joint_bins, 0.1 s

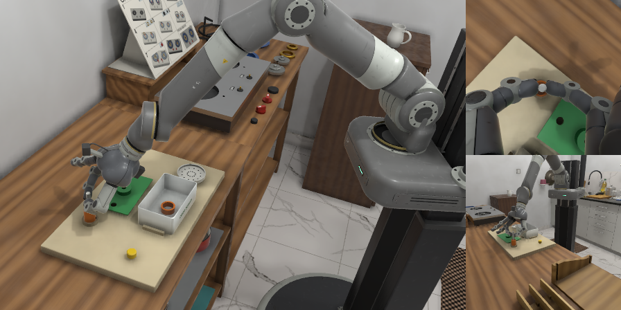R joints -6 52 -4 92 87 7 -10, 812 65 96, 58 10 -81, 25 -97 6, 7, tips 0 -18 159, 30 121 160, 0 12 161, -30 121 161. Torso joints 821. Camera 588 956 893, -11 -81 -57, -99 5 12

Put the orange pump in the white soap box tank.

127 128 127 128 126 128 130 0 128 130 127 128 127 129 128 124 126 128 127 129 128
